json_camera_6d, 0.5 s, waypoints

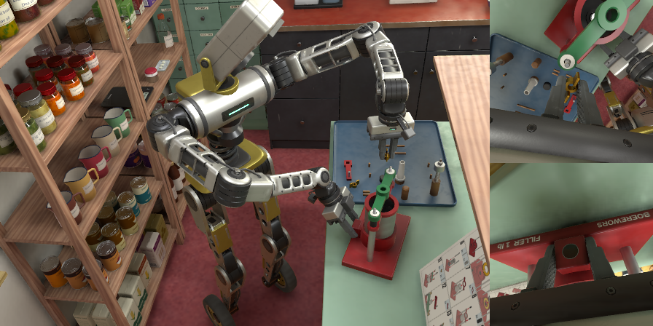R 334 197 1419, 60 74 31, 44 -63 64, 39. L 395 -25 1308, 11 75 66, -99 11 4, 16. Base. Camera 2031, -11 -75 -65
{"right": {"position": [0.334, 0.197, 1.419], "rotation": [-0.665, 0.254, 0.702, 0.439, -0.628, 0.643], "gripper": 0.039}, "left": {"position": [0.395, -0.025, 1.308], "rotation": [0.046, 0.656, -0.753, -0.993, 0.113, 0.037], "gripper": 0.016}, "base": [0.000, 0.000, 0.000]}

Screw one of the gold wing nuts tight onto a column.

{"right": {"position": [0.334, 0.197, 1.419], "rotation": [-0.665, 0.255, 0.702, 0.438, -0.629, 0.642], "gripper": 0.027}, "left": {"position": [0.405, -0.023, 1.290], "rotation": [0.293, 0.603, -0.742, -0.949, 0.278, -0.149], "gripper": 0.008}, "base": [0.000, 0.000, 0.000]}
